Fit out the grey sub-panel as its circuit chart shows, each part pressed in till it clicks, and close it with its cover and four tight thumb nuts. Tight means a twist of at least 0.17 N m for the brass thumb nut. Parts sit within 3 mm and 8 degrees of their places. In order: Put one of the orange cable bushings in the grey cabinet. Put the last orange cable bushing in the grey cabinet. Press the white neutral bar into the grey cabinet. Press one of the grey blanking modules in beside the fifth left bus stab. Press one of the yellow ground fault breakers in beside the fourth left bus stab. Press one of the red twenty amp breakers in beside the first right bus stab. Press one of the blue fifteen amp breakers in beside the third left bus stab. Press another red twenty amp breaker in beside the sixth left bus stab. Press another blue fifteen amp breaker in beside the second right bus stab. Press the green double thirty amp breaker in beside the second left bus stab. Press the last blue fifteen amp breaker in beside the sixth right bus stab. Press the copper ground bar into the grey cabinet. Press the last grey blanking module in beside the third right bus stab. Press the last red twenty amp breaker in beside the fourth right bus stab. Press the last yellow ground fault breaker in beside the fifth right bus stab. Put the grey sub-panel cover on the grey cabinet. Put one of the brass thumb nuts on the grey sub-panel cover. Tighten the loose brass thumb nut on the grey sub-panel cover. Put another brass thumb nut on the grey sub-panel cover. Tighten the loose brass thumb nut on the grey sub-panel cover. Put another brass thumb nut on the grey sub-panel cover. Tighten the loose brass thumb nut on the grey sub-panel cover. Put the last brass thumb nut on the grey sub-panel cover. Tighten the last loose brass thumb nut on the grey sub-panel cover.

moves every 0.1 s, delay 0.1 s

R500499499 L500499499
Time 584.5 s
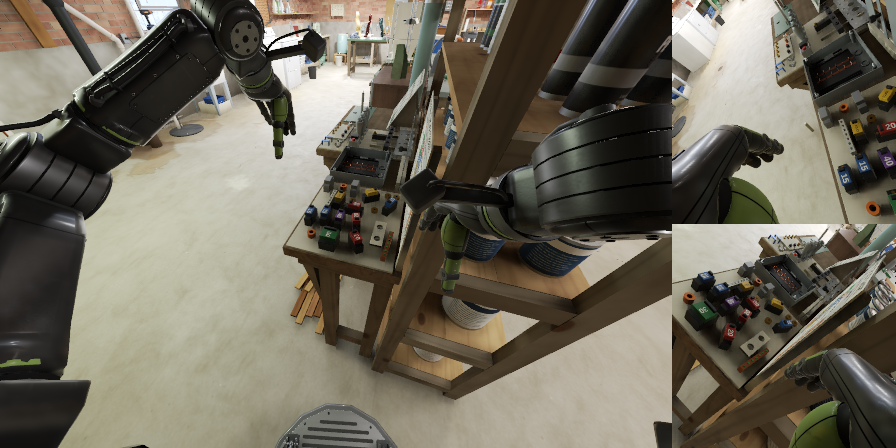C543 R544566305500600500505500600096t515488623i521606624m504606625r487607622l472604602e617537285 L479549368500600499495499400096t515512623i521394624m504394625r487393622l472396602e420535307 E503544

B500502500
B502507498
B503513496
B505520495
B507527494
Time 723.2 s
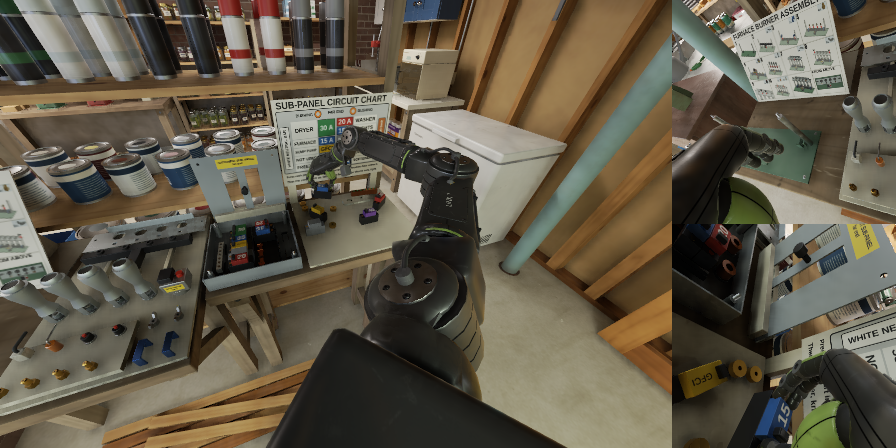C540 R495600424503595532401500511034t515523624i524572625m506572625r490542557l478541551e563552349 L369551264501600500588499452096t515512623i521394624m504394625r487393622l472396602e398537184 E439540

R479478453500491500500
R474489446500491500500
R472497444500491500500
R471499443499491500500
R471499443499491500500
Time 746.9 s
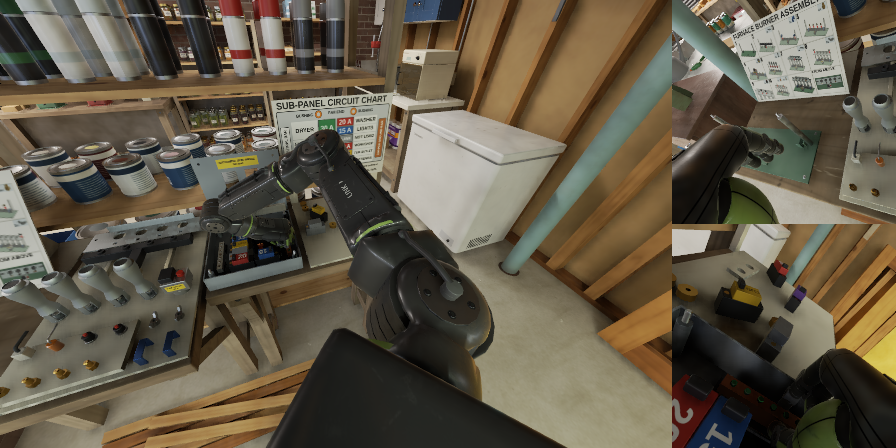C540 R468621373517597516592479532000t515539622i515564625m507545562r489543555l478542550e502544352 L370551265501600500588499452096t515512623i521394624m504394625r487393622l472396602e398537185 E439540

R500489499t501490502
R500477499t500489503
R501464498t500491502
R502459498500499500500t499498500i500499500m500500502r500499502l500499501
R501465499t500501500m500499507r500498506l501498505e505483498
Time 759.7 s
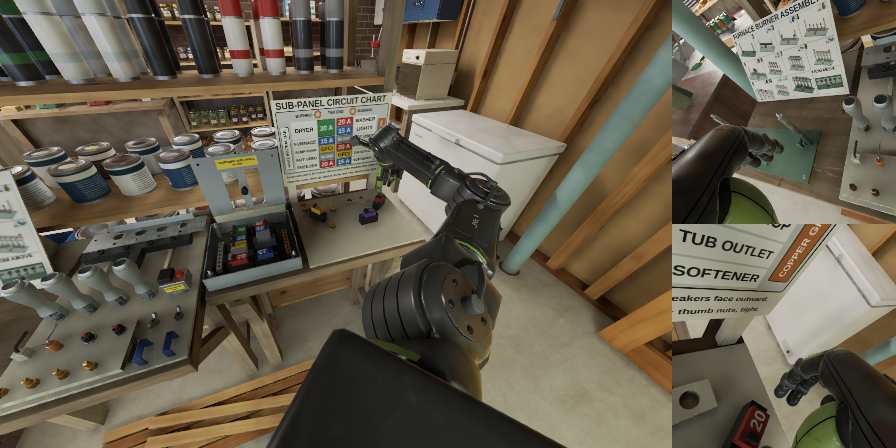C540 R549603428500600500556500583046t515517624i524577625m506578625r490541566l479539560e576562341 L369551264501600500588499452096t515512623i521394624m504394625r487393622l472396602e398537184 E439540

R497524500501500499500e498501502
R498520500t500506500i500494500m500494500e498504501
R499510499t500512500i500488500m500488500e498502502
Rt500504500i500495500m500495500
R501499498t501508498m500499499r500500499l500500499
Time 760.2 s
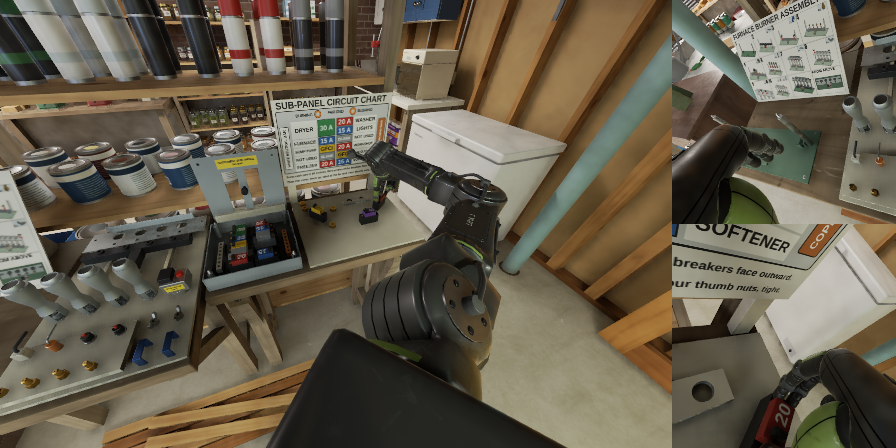C540 R548613428501600500556499583037t515520624i524572625m506572625r490541566l479539560e575563341 L369551265501600500588499452096t515512623i521394624m504394625r487393622l472396602e398537184 E439540

Rt502521495i499493498m500494497r500500497l500500497
Rt503532490i498487496m499488495l501500497
Rt503529490i498486496m499487495r500500497
Rt503531490i498482496m499484495r500500497l501501498
Ri498482496l501500498
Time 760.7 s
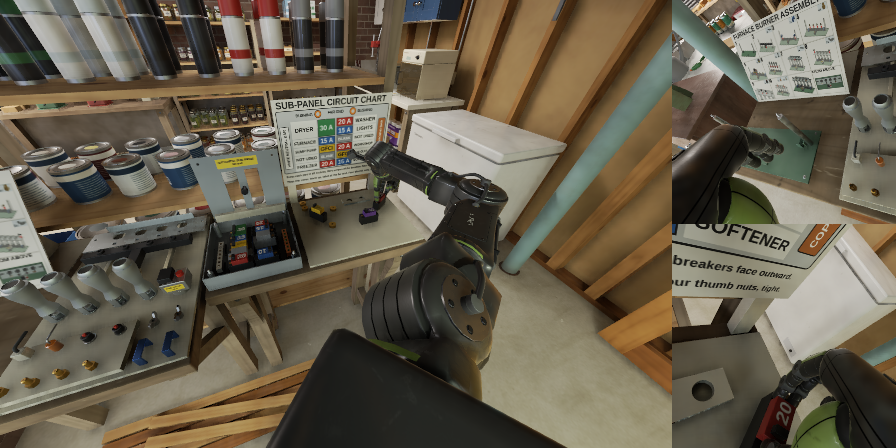C540 R548614428501600501555499583034t515523624i523572625m506572625r490540563l479539557e576563341 L369550265501600500588499452096t515512623i521394624m504394625r487393622l472396602e398537184 E439540

Rr500500497l500500498
Rl500500498
Rr500501497l500500498
hold
R500499498r500501498l500501498
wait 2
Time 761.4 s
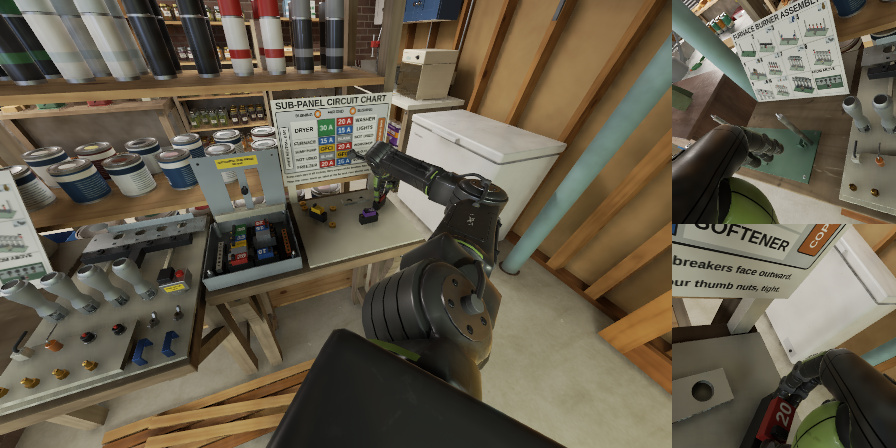C540 R548613428501600501555499583034t515523624i523572625m506572625r490541557l479540552e576563341 L369550265501600500588499452096t515512623i521394624m504394625r487393622l472396602e398537184 E439540

R500488498t502531489r499501499l500501499
R500476498
R500463498500499500500
R498455496500496500500
R484457487500483500500
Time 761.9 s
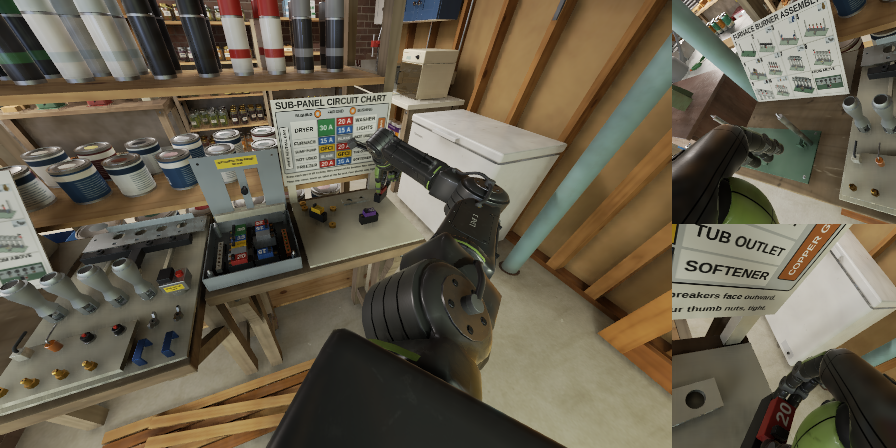C540 R548602428501600501554499584034t515523624i523572625m506572625r490542556l478541551e576562341 L369550264501600500588499452096t515512623i521394624m504394625r487393622l472396602e398537184 E439540

R469465478500469500500e507509493
R457478470501463500500e508513491
R449490465501461500500e508511491
R446497462500460500500e505508494
R445498462500460500500
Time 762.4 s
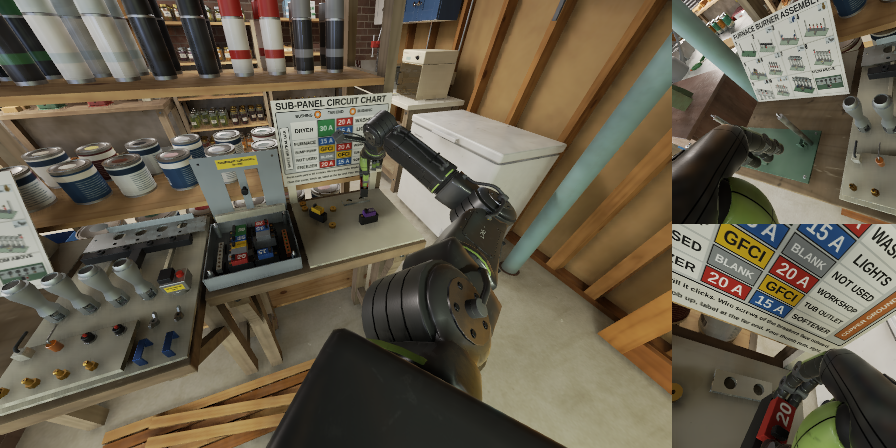C540 R527590414501600501497499600034t515523624i523572625m506572625r490542556l478541551e579566338 L369551265501600500588499452096t515512623i521394624m504394625r487393622l472396602e398537184 E439540

R445498462500460501500
R445499462500461501500
R444499462500461501500
R444498462499460501500e486490513
R445498462499460501500e481487516
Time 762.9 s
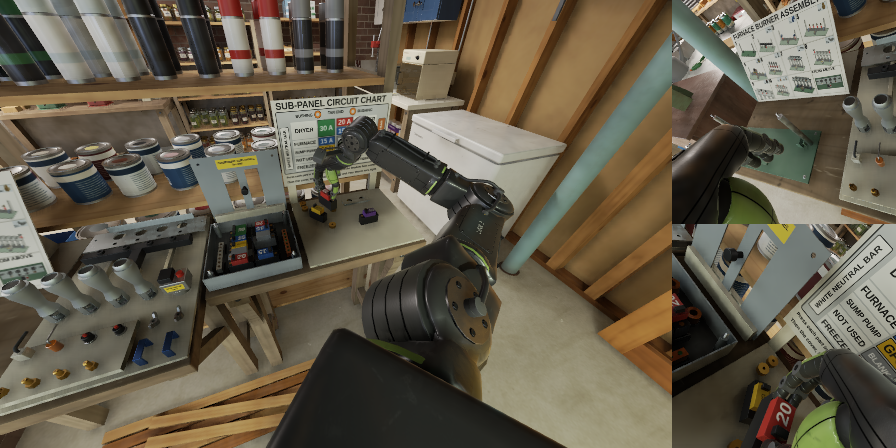C540 R496590394501600501430500571034t515523624i523572625m506572625r490542556l478541551e578565339 L369551265501600500588499452096t515512623i521394624m504394625r487393622l472396602e398537184 E439540

R445498463500461501500e477481518
R444499462500461501500
R444499462499461501500
R447503463499462501500
R452508467499465502500
